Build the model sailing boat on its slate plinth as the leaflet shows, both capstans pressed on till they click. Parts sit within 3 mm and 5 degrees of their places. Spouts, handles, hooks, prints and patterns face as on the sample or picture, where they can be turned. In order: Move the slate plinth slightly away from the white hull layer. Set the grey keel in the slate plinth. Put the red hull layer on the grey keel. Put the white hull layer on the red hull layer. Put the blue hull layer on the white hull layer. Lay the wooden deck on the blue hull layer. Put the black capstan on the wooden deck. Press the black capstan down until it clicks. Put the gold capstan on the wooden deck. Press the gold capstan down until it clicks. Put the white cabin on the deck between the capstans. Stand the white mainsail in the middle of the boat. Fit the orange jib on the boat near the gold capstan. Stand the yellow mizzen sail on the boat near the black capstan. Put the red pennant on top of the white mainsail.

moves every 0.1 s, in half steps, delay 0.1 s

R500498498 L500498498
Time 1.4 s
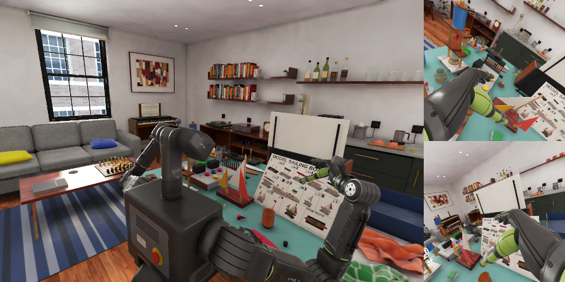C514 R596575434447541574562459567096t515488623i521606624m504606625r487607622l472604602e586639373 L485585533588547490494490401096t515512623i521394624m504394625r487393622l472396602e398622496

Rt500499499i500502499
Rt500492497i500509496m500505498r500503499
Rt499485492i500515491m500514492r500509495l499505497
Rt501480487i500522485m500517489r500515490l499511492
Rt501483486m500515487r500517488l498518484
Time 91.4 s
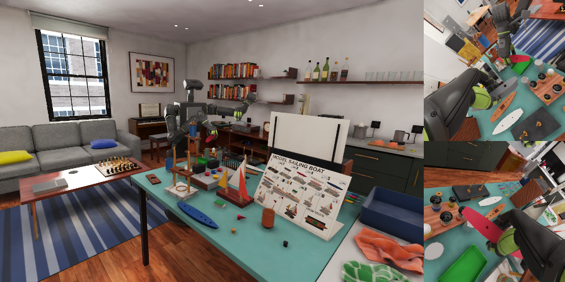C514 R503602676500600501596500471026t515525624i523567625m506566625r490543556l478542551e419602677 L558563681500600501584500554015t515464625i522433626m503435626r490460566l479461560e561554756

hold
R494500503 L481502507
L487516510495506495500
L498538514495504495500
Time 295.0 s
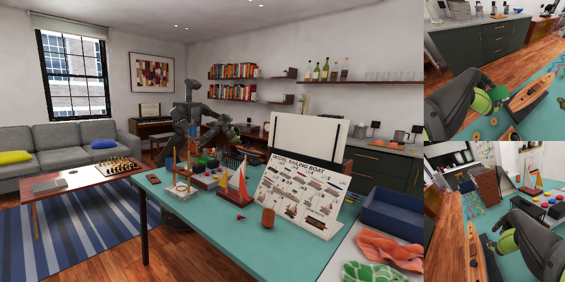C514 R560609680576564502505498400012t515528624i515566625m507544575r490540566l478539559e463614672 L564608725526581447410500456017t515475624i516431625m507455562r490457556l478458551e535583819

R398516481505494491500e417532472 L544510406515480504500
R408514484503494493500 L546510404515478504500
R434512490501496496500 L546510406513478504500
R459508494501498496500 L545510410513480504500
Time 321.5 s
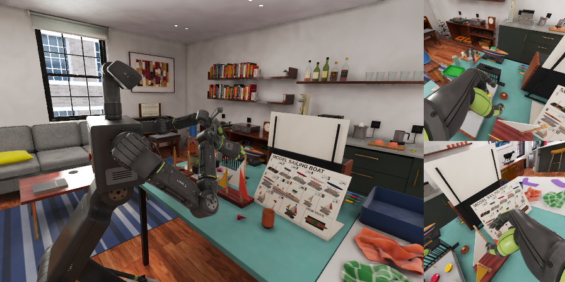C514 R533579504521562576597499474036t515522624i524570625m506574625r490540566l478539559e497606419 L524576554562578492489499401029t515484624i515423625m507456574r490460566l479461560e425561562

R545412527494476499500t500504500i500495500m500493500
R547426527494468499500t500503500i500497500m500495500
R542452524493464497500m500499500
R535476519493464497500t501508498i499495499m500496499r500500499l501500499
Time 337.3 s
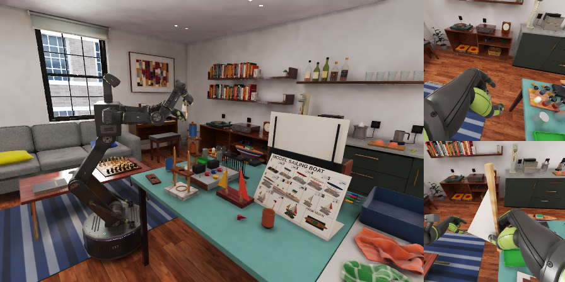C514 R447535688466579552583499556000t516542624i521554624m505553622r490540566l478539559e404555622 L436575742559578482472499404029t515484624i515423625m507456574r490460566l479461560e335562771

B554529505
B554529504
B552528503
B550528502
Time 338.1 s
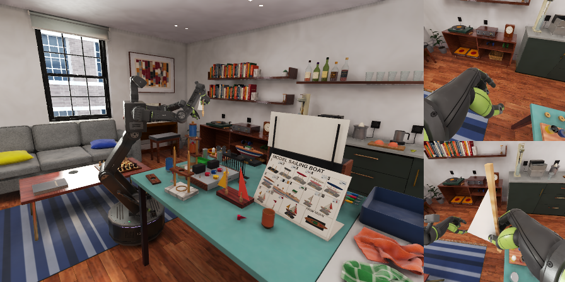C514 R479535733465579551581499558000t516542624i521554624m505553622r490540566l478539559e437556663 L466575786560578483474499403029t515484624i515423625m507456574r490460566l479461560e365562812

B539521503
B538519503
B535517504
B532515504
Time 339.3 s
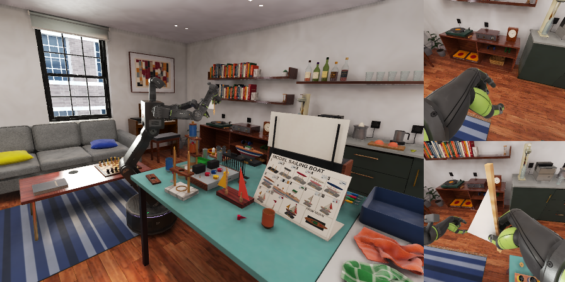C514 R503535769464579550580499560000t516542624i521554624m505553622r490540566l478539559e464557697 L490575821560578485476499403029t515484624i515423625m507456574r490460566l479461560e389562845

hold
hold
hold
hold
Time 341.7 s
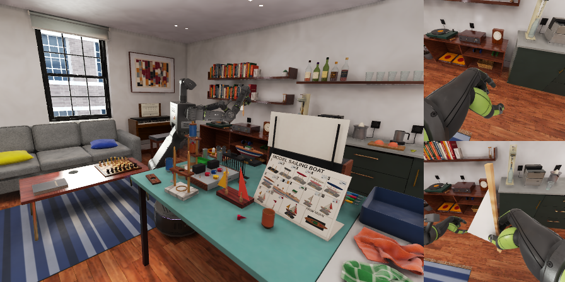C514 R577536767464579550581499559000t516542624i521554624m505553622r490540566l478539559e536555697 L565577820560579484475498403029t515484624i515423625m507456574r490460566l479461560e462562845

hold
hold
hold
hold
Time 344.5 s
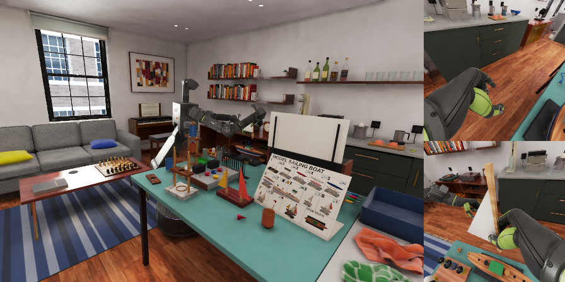C514 R590579694453575546569499572000t516542624i521554624m505553622r490540566l478539559e528579652 L592609750519576437405497468029t515484624i515423625m507456574r490460566l479461560e487571812

R499554429499492496500 L494502489
R494552448499492494500
R488542478
R484526502
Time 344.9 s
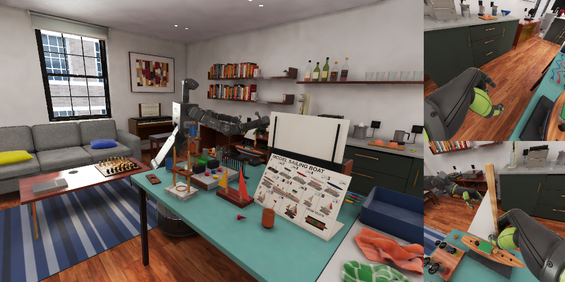C514 R593592677450573546566498576000t516542624i521554624m505553622r490540566l478539559e528576649 L594610746516575436403498474029t515484624i515423625m507456574r490460566l479461560e489569807

hold
R484492515
hold
hold
R484490517497496492500
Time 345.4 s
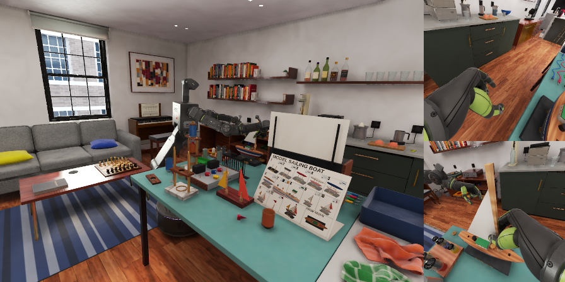C514 R593597675449573545565498576000t516542624i521554624m505553622r490540566l478539559e527576649 L594610746516575436404498474029t515484624i515423625m507456574r490460566l479461560e489569807

R485494521
R485496521497496492500
R485496519
hold
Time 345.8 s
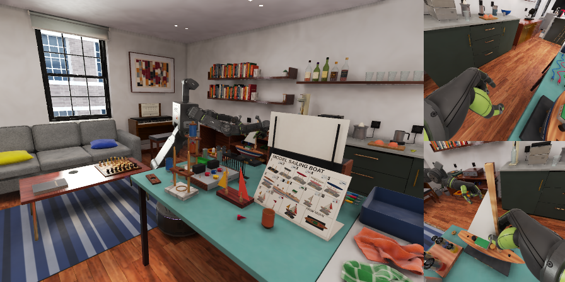C514 R594598676449574544564499576000t516542624i521554624m505553622r490540566l478539559e528576650 L594610746516575436404498474029t515484624i515423625m507456574r490460566l479461560e489569807

hold
hold
hold
R482486515498498490500
R480488515
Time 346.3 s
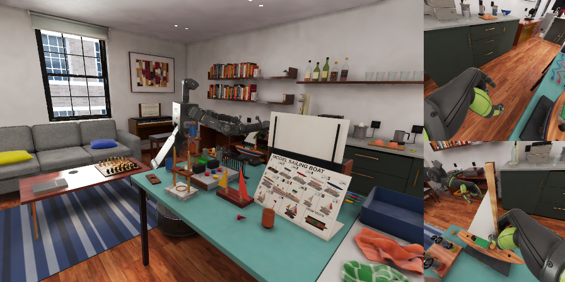C514 R594599677449574544564499577000t516542624i521554624m505553622r490540566l478539559e528576650 L594610746516575436404498474029t515484624i515423625m507456574r490460566l479461560e489569807

R482488515498498490500
hold
hold
hold
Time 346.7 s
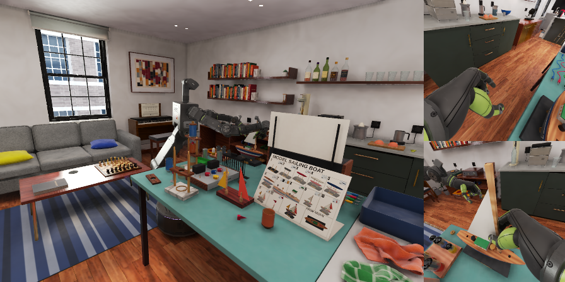C514 R594599677450575544564498576000t516542624i521554624m505553622r490540566l478539559e527578649 L594610746516575436404498474029t515484624i515423625m507456574r490460566l479461560e489569807

R486488512497496492500
R484490513
R484490515
R484492513
R484490513499498492500
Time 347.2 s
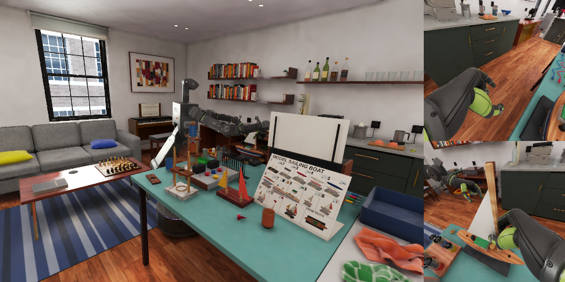C514 R594600677450575543564499577000t516542624i521554624m505553622r490540566l478539559e527578649 L594610746516575436404498474029t515484624i515423625m507456574r490460566l479461560e489569807

hold
hold
R486490512t499502499i502503501m502505503
R486494512t500512495i501498499m501501501r500500498l501500498
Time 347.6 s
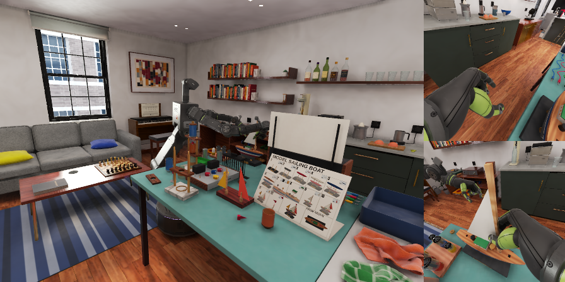C514 R594600677450575543564498577000t516542624i521555624m505553622r490540566l478539559e527578649 L594610746516575436404498474029t515484624i515423625m507456574r490460566l479461560e489569807

R484496513t502522490i500492497m501495498r500500497
R484496513499498494500t502524488i498488495m500489494l501500497
R484498513t501522490r500500497
R484498513t501521490i498487495r500500497l501500498
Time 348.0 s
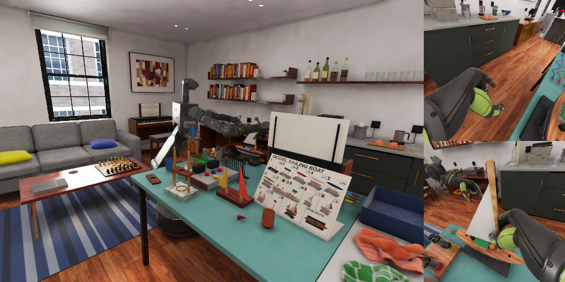C514 R594601677450575543564498577000t517545623i523557624m507556623r490540563l479539557e527578649 L593610746516575436404498474029t515484624i515423625m507456574r490460566l479461560e489569807

R484498513r500500497l500500498
R483500511r500500497l500500498
R483502511
R485502510r500501497l500501498
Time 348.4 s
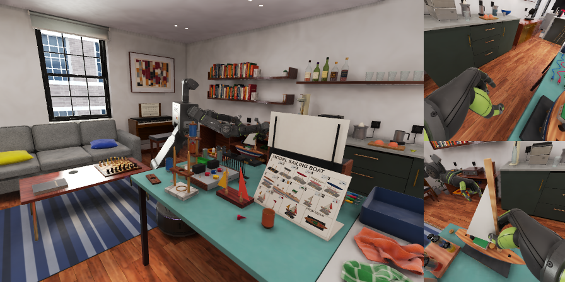C514 R594603677451575544564498577000t518545623i524557625m508555623r490540560l479539554e527579650 L593610746516575436404498474029t515484624i515423625m507456574r490460566l479461560e489569807

R486502512
R484502513
Rr499501498l500501498
hold
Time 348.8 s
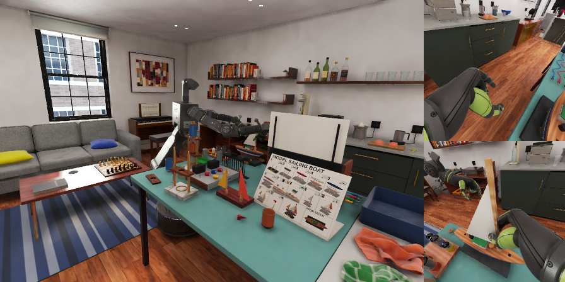C514 R594604677451575543564498577000t518545623i524557625m508555623r490541558l479540553e527579650 L594610746516575436404498474029t515484624i515423625m507456574r490460566l479461560e489569807

hold
Rm498489494r500502499l500501499
hold
R483494511499498494500
R483494511501500492500
R483494509t501520490
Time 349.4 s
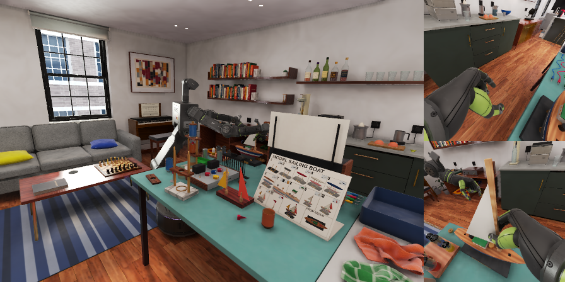C514 R594604677451575544564497577000t518545623i524557625m507555623r490543556l478542551e527579650 L593610746516575436404498474029t515484624i515423625m507456574r490460566l479461560e489569807

R483494509499500494500
R485494510501500494500
R485494510501502494500
hold
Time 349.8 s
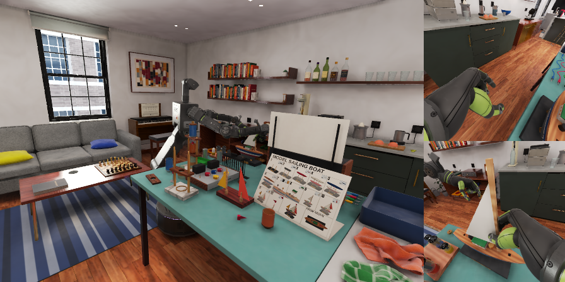C514 R594605677452575546566495575000t518545623i524556624m507555623r490543556l478542551e526581649 L594610746516575436404498474029t515484624i515423625m507456574r490460566l479461560e489569807

R483492509501500494500
R483492509501500492500
R485496508
R485498510499500494500
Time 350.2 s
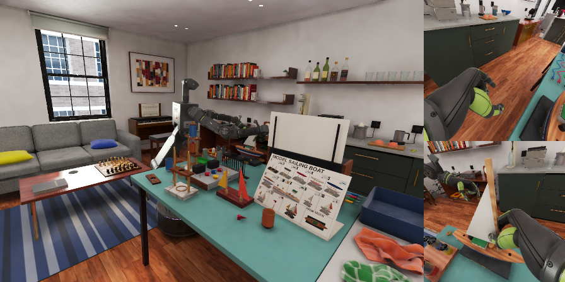C514 R593605677454574548567494574000t518545623i524556624m507555623r490543556l478542551e525582648 L594610746516575436404498474029t515484624i515423625m507456574r490460566l479461560e489569807

R485498510
hold
Rt501520491m498488494
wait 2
R485494510
R485492510499500494500
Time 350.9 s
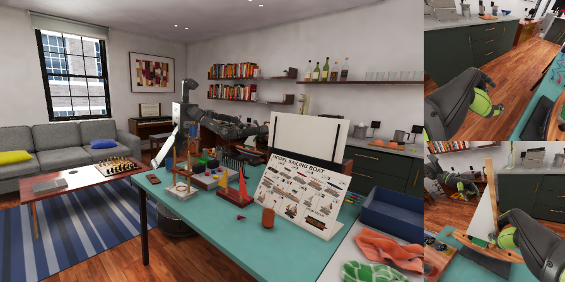C514 R594606677454574549567493574000t518544623i524556624m507554623r490543556l478542551e524583648 L593610746516575436404498474029t515484624i515423625m507456574r490460566l479461560e489569807

R485490510501502494500
R485490508
R485488508
hold
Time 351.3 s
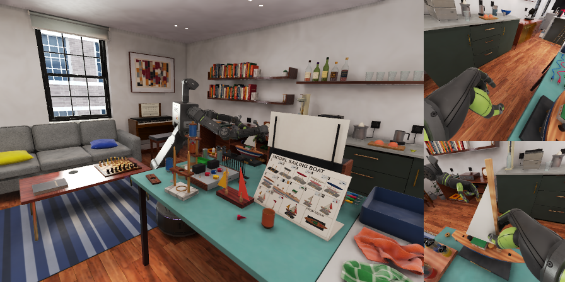C514 R594605677455574550568492573000t518544623i524556624m507554623r490543556l478542551e523584647 L594610746516575436404498474029t515484624i515423625m507456574r490460566l479461560e489569807

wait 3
R486490512t502520491m498488493
R486490514
hold
hold
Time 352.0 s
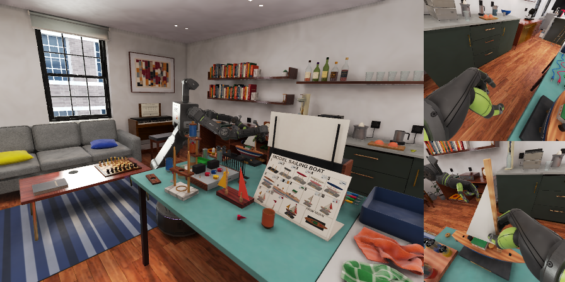C514 R593605677455574550568492573000t518544623i524556624m507554623r490543556l478542551e523584647 L594610746516575436404498474029t515484624i515423625m507456574r490460566l479461560e489569807

hold
R488488512
R488488512501498494500
hold
R486486512499496496500
hold
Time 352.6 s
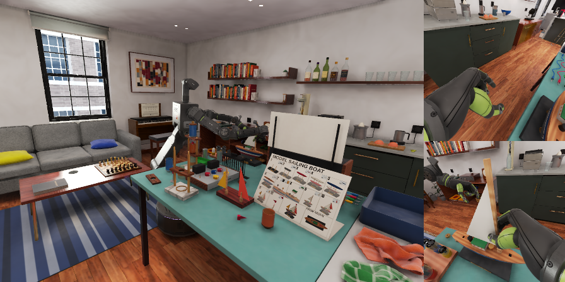C514 R594605677455573551568491573000t518544623i524556624m507554623r490543556l478542551e524584647 L594610746516575436404498474029t515484624i515423625m507456574r490460566l479461560e489569807

hold
R486486512499498492500
hold
hold
hold
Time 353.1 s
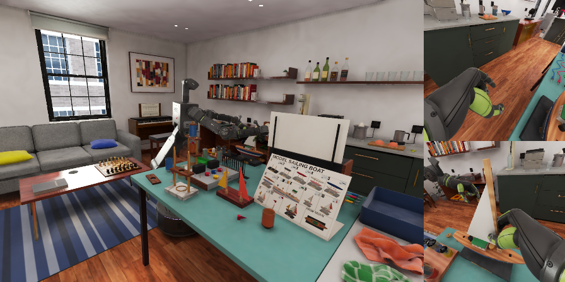C514 R594605677454573551568492573000t518544623i524556624m507554623r490543556l478542551e524583648 L594610746516575436404498474029t515484624i515423625m507456574r490460566l479461560e489569807

R486486512501496492500
R484486513501494492500t503520491m498488492
R484484515
R484484515499496494500
hold
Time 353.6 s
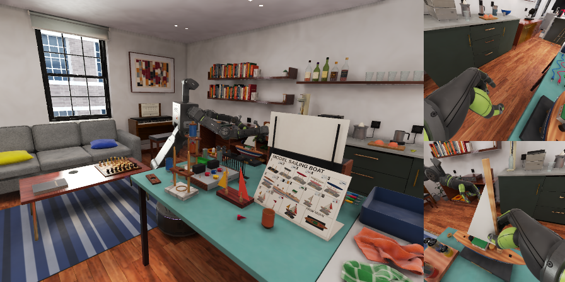C514 R593605677454573551567491574000t518543624i524556624m507553622r490543556l478542551e524583648 L594610746516575436404498474029t515484624i515423625m507456574r490460566l479461560e489569807

hold
R486484512499496492500
hold
R484484513499496492500
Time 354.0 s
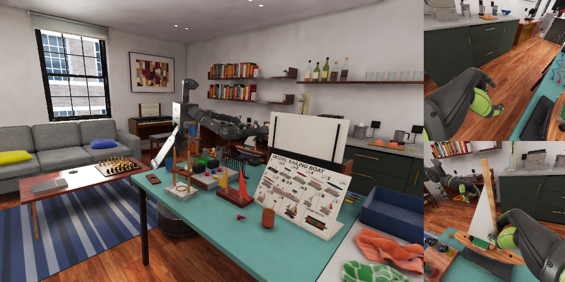C514 R594605677453572551566491575000t518543624i524556624m507553622r490543556l478542551e525582649 L594610746516575436404498474029t515484624i515423625m507456574r490460566l479461560e489569807

hold
R483484511501496494500
R483484511501494494500
hold
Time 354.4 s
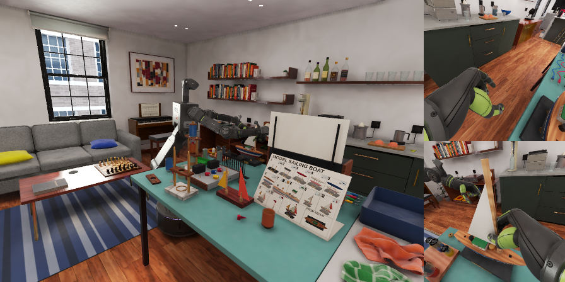C514 R594605677452571551565490575000t519543624i524556624m507553622r490543556l478542551e526581649 L594610746516575436404498474029t515484624i515423625m507456574r490460566l479461560e489569807

R480484513
hold
hold
hold
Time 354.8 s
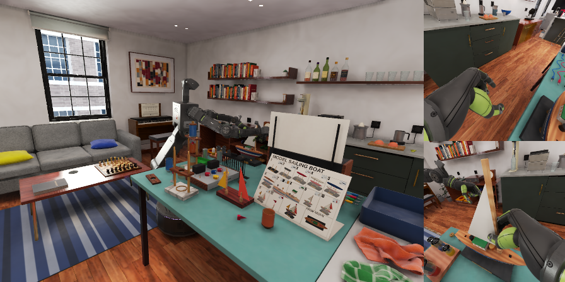C514 R594605677451571551564490576000t519543624i524556624m507553622r490543556l478542551e526580650 L594610746516575436404498474029t515484624i515423625m507456574r490460566l479461560e489569807

Rt501515494i498491496m499492495
Rt500505498i499497499m499497498
Rt500499500i500501500m500501500
Rt500497500i500503500m500503500
Rt500495500i500505500m501505500
Rt498490500i500508500m500509502r500498504l500498504
